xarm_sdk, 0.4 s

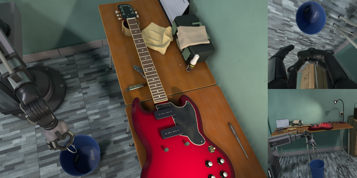R 315 -613 582, 16 -36 -92, 92 40 0, 22, tips 18 -58 146, 18 -21 106, -18 -6 135, -18 -14 147. Camera 502 -832 1479, 18 41 -89, 96 -27 7
arm.set_servo_cartesian([315.5, -613.1, 581.7, 180.0, 23.3, 113.6])
arm.set_gripper_position(145)
arm.move_thumb(18.3, -58.4, 146.0)
arm.move_index(18.4, -20.9, 106.5)
arm.move_middle(-18.4, -5.7, 134.8)
arm.move_ring(-18.4, -14.4, 147.3)

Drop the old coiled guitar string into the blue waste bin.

arm.set_servo_cartesian([315.6, -613.4, 534.9, 180.0, 24.3, 113.6])
arm.set_gripper_position(141)
arm.move_thumb(18.3, -58.0, 145.8)
arm.move_index(18.4, -20.8, 106.7)
arm.move_middle(-18.4, -6.7, 134.3)
arm.move_ring(-18.4, -11.6, 146.5)
